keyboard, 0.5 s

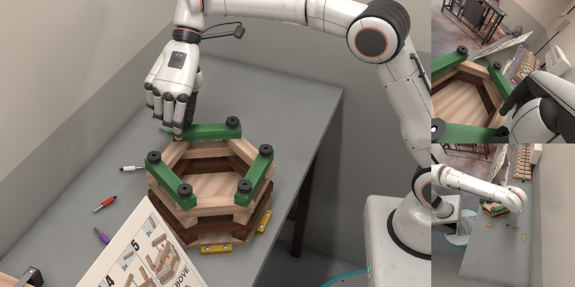R -75 788 972, -3 100 -5, -31 -6 -95, 29, tips 19 28 177, 22 96 178, 9 61 105, -14 58 93, -30 56 85. Base. Camera 969, 0 65 76, 100 0 0

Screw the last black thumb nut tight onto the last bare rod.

> d4 w15 x11 thumb 4 11 -2
